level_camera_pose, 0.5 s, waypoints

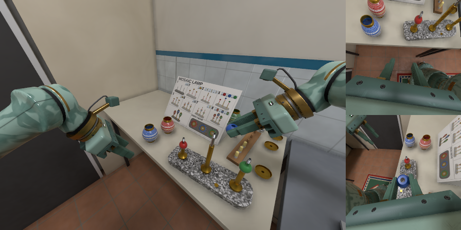R 173 211 262, -64 71 28, 39 -1 92, 30. L -146 282 251, 41 86 29, 58 0 -82, 45. Base. Head -8 32. Camera 462, 0 53 85, 100 0 0
R543553316436571528539499592030 L463571313541586529558500418045 B500500500 E500500

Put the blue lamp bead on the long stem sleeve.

R534554319436571528539499592000
